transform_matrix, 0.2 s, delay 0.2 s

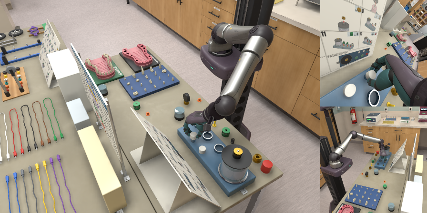R 437 437 85, -1 0 -100, 63 -77 0, 22, tips 16 27 124, 24 64 125, 6 63 126, -10 43 56, -22 42 51. Base. Camera 792 1080 923, -23 -70 -67, -94 35 -5
matrix: 0.773 0.635 -0.007 0.437 0.635 -0.773 -0.004 0.437 -0.008 -0.001 -1.000 0.085; gripper: 0.022; thumb: 0.016 0.027 0.124; index: 0.024 0.064 0.125; middle: 0.006 0.063 0.126; ring: -0.010 0.043 0.056; little: -0.022 0.042 0.051
base: 0.000 0.000 0.000

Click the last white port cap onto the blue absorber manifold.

matrix: 0.772 0.636 -0.006 0.437 0.636 -0.772 -0.001 0.437 -0.005 -0.003 -1.000 0.081; gripper: 0.007; thumb: 0.017 0.043 0.120; index: 0.022 0.055 0.123; middle: 0.006 0.055 0.122; little: -0.021 0.042 0.051
